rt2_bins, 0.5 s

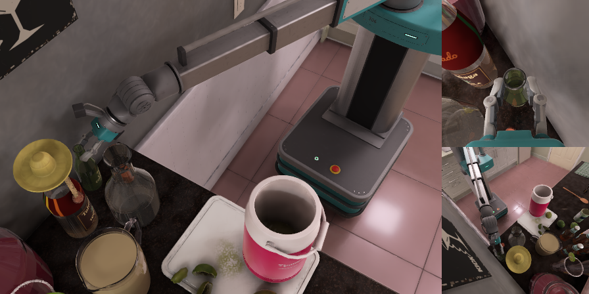R 1080 -342 153, 77 -31 -56, -37 -93 1, 27. Camera 1318 287 980, -45 -37 -82, -62 79 -1

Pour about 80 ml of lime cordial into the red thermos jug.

0 118 139 124 130 132 161 255
